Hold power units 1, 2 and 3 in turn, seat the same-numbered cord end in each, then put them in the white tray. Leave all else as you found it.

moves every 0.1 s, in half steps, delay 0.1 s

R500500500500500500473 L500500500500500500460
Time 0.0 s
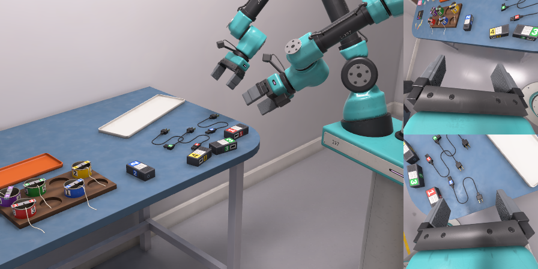C524 R520678766440573468447494585094 L540655647420560509550556566094

R501500498 L500502500502498499460
R505500490500498500500 L499504502502496499460
R509502483498496501500 L496508507505490496460
R514504477498494501500 L491514513509480495467
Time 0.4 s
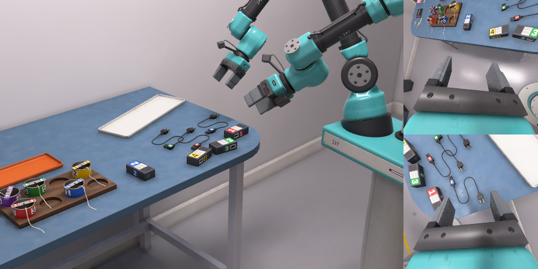C524 R521678765440573468447494584069 L540656647421560508549555568067

R515506473498492499500 L486520517512472497500
R516506470498492499500 L485522519513468496500
R516508470498494501500 L485522519513466496500
R517508472498494501500 L485524519512466497500
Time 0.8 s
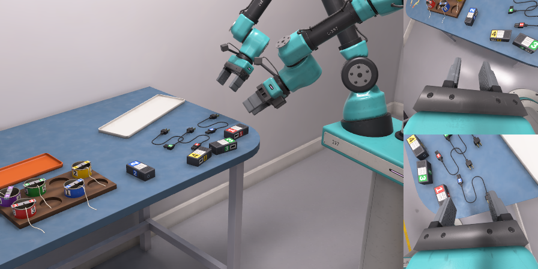C524 R525680758442573463442495581067 L537660650422563498535546582039

R515508473498492501500 L485524519512466499500
R517510472498492499500 L487524519512464499500
R517510472498494499500 L487524520512464499500
R515510473498494501500 L487524519511466501500
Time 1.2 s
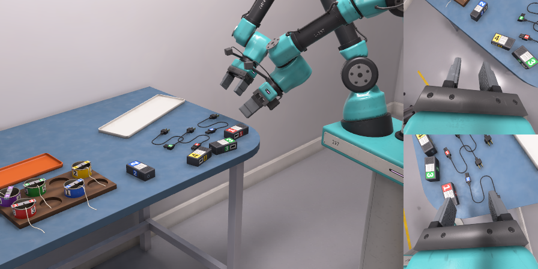C524 R528682752445573459438497578067 L534665655426565483512538592039

R515512473498492501500 L487524519511466503500
R515514473498492499500 L487524520511464503500
R515514473498494501500 L489524518509466503500
R515516475498494501500 L487524519507466504500
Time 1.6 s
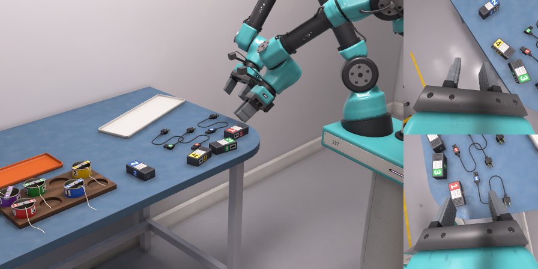C524 R531684746447572455434498575067 L531671659431566469486529595039

R514516477498494499500 L486524517508464506500
R514518475498494499500 L487524519509464508500
R514518477498494501500 L489524518507466508500
R513520480498494501500 L489524518507466508500
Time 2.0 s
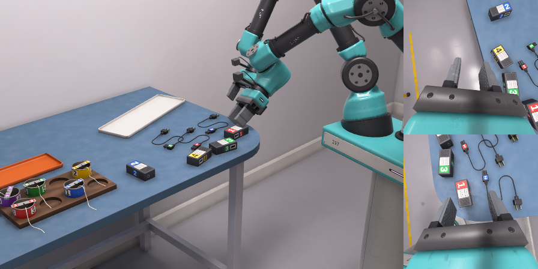C524 R535688740449571452431499572067 L528676663438565456460522589039

R511522480498496501500 L487524520507466510500
R509524483500496500500 L487524519507466510500
R508526485500496500500 L489526518506466513500
R509528487498496501500 L489526518506466513500
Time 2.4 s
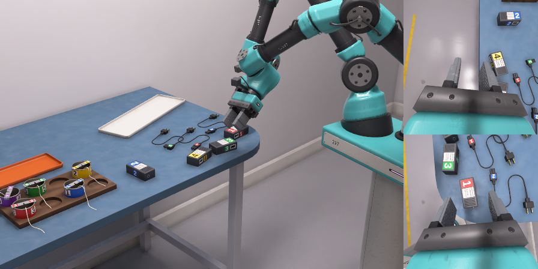C524 R537693736451571450428499570067 L525681667447563444436514576039

R507530489 L489528520504468513500
R504530493500498500500 L489528518505468515500
R503526495500498500500 L490526515504474513500
R501518498 L493524511502482508500
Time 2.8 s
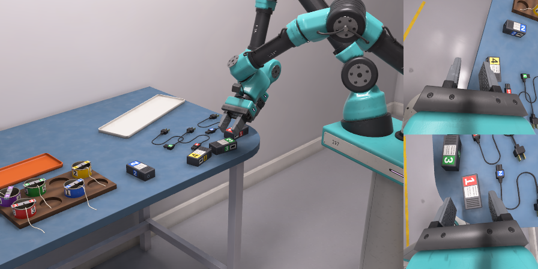C524 R538700734452571449427499568067 L523687671455560434419503558039

R500510500 L497516505501488504500
R500504500 L499508502
hold
L500500500
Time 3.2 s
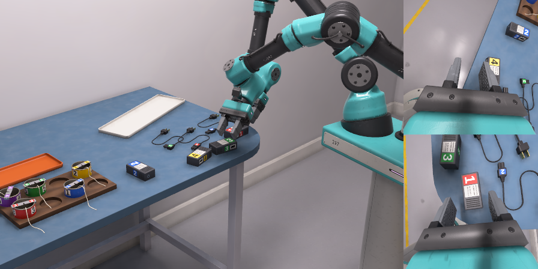C524 R538702734452571448427500568067 L522690672459559431414500552039

R500500500
R498510499
R493524496
R490532495
R492532494
